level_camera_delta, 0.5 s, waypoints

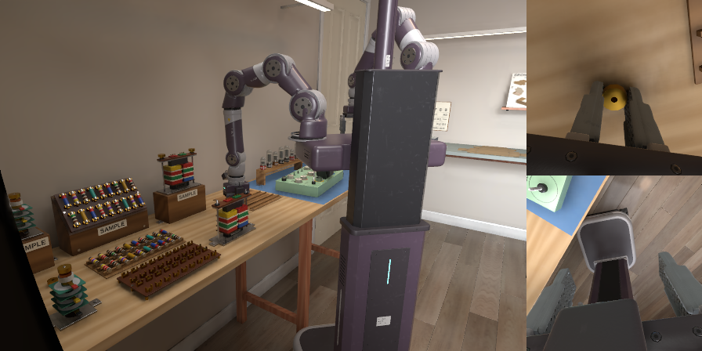R 394 195 1428, 0 100 0, 99 0 15, 94. L -106 480 1231, -1 100 0, 91 1 41, 26. Base. Camera 498, 0 26 97, 100 0 0

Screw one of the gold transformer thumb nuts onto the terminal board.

R500500500 L500469500499500499489 B500500500
